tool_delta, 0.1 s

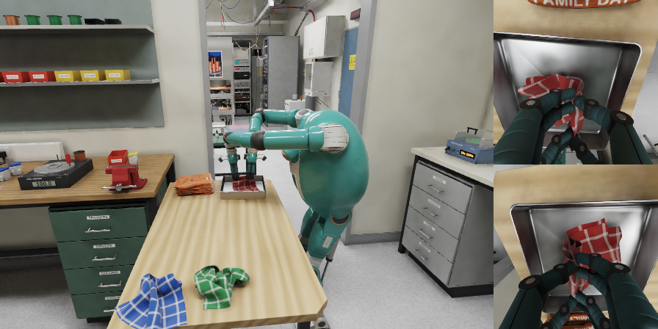R 9 588 1530, -11 99 -1, 3 0 -100, 0, tips 0 -5 142, 12 7 144, -12 5 144. L -74 591 1531, 11 99 1, -3 -1 100, 0, tips 0 7 142, 12 -8 144, -12 -7 144. Base. Camera 668, -1 32 95, 100 2 0

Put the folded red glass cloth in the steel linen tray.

R500498501500500500500t500521487i500482491m500482490 L500502501t500478486i500517491m500519490 B500500500
